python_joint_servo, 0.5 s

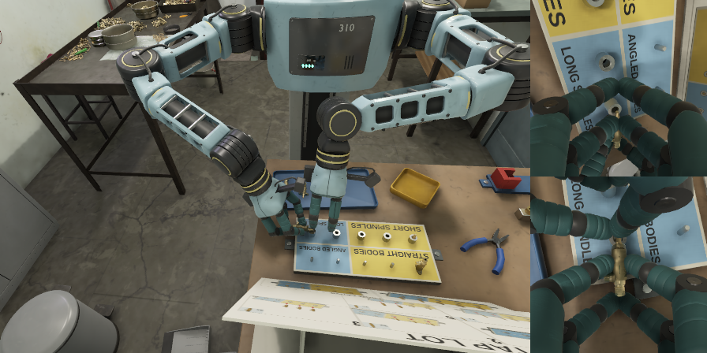R joints 87 46 -98 101 -82 51 -121, 505 -71 29, 14 50 -85, 98 -17 6, 5, tips 19 -10 131, 19 11 131, -19 5 130, -19 -5 130. L joints 93 18 -97 98 -110 78 74, 507 -10 57, 37 -5 -93, 92 -14 38, 0, tips 19 6 131, 19 -7 131, -19 -6 131, -19 6 131. Torso joints 634. Base. Camera 845 -66 567, -67 -11 -74, -10 99 -6
right.servo_j([1.523, 0.802, -1.706, 1.770, -1.426, 0.899, -2.103])
right.gripper.move(0.005)
right.move_thumb(0.019, -0.010, 0.131)
right.move_index(0.019, 0.011, 0.131)
right.move_middle(-0.019, 0.005, 0.130)
right.move_ring(-0.019, -0.005, 0.130)
left.servo_j([1.622, 0.313, -1.686, 1.708, -1.915, 1.356, 1.299])
left.gripper.move(0.000)
left.move_thumb(0.019, 0.006, 0.131)
left.move_index(0.019, -0.007, 0.131)
left.move_middle(-0.019, -0.006, 0.131)
left.move_ring(-0.019, 0.006, 0.131)
torso.move(0.634)
base.move(0.000, 0.000, 0.000)

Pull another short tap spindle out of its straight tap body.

right.servo_j([1.520, 0.799, -1.708, 1.769, -1.430, 0.896, -2.102])
right.gripper.move(0.000)
right.move_thumb(0.019, 0.004, 0.124)
right.move_index(0.019, -0.012, 0.118)
right.move_middle(-0.019, -0.014, 0.118)
right.move_ring(-0.019, 0.014, 0.118)
left.servo_j([1.601, 0.313, -1.704, 1.716, -1.942, 1.339, 1.315])
left.move_thumb(0.019, 0.004, 0.129)
left.move_index(0.019, -0.003, 0.129)
left.move_middle(-0.019, -0.003, 0.129)
left.move_ring(-0.019, 0.003, 0.129)
